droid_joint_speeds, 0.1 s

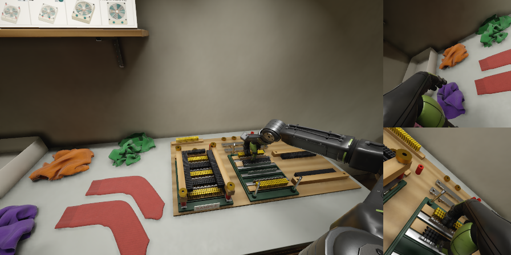R joints 93 92 -104 99 66 -53 38, 419 -555 90, -9 -1 -100, 92 -39 -8, 31, tips 15 23 124, 24 69 125, 6 69 125, -10 40 65, -21 39 59. L joints 113 69 -97 117 76 -75 50, 473 288 263, 0 0 -100, -100 0 0, 96, tips 15 12 123, 21 -106 124, 4 -106 125, -13 -107 122, -28 -104 102. Torso joints 451. Base. Camera 100 -47 591, 73 -42 -54, -50 -87 0

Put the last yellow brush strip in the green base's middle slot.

[0.11, -0.25, 0.28, 0.25, 0.00, -0.40, 0.14, 0.68, 0.000, 0.000, 0.000, 0.000, 0.000, 0.000, 0.000, 0.000, 0.000, 0.000, 0.000, 0.000, 0.000, 0.000, 0.000, -0.01, -0.01, 0.00, -0.02, 0.00, 0.00, 0.00, 0.00, 0.000, 0.000, 0.000, 0.000, 0.000, 0.000, 0.000, 0.000, 0.000, 0.000, 0.000, 0.000, 0.000, 0.000, 0.000, 0.000, 0.000, 0.000, 0.00]
